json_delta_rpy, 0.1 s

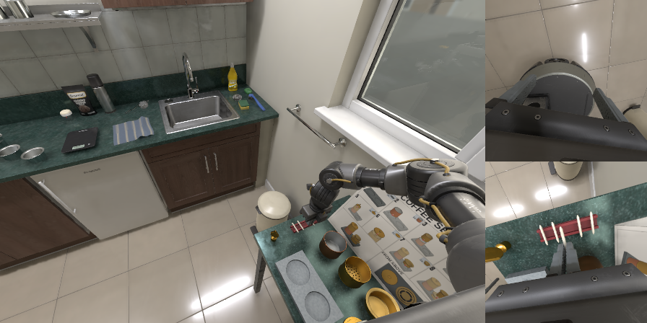R 484 -386 869, 3 -1 -100, 16 -99 1, 4. L 14 313 523, 11 -2 -99, 97 -21 11, 110. Base. Camera 132 -18 1624, 71 -16 -69, -22 -98 0

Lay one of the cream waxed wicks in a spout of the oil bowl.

{"right": {"position": {"x": -1.1, "y": 14.1, "z": 15.8}, "rotation": {"roll": 0.7, "pitch": -4.8, "yaw": -2.3}, "grip": 0.00}}
